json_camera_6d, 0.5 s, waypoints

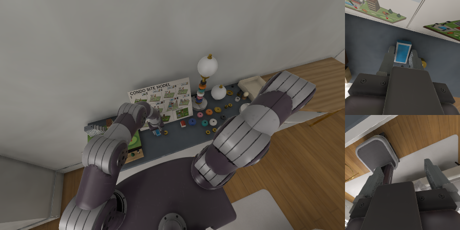R 298 203 747, 1 55 84, 100 -7 4, 94. L -107 117 946, 1 55 83, 92 -33 21, 35. Base. Camera 874, 0 -55 -83
{"right": {"position": [0.298, 0.203, 0.747], "rotation": [-0.086, -0.833, 0.546, 0.996, -0.075, 0.043], "gripper": 0.094}, "left": {"position": [-0.107, 0.117, 0.946], "rotation": [-0.391, -0.766, 0.509, 0.920, -0.330, 0.210], "gripper": 0.035}, "base": [0.000, 0.000, 0.000]}

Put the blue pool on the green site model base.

{"right": {"position": [0.298, 0.203, 0.748], "rotation": [-0.086, -0.833, 0.546, 0.996, -0.075, 0.043], "gripper": 0.094}, "left": {"position": [-0.107, 0.119, 0.948], "rotation": [-0.391, -0.767, 0.508, 0.920, -0.330, 0.209], "gripper": 0.035}, "base": [0.000, 0.000, 0.000]}
